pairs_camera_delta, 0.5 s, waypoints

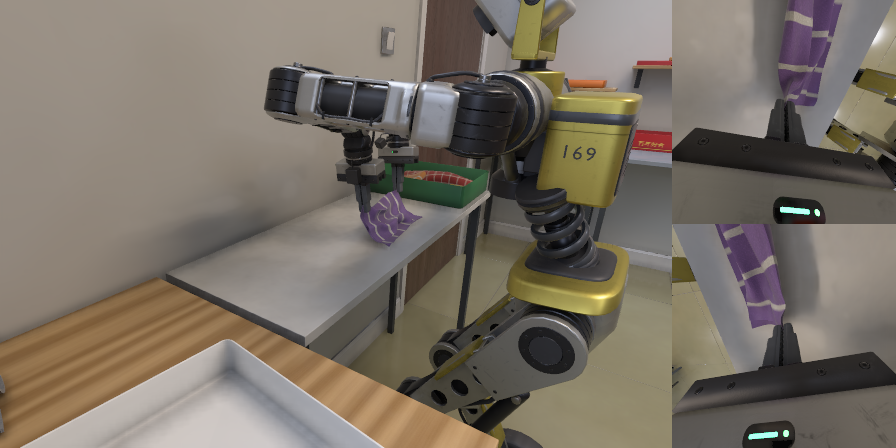R 184 -108 1228, 2 98 19, -86 -9 51, 2. L 72 -43 1036, 14 90 42, 84 11 -52, 3. Base. Camera 413, 1 -94 -35

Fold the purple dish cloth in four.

R: position x=+28 y=-32 z=-31 rotation rx=+2.0 ry=+1.2 rz=+4.7 grip=-2 | L: position x=+12 y=-29 z=-24 rotation rx=+1.5 ry=+0.7 rz=+3.0 grip=-2
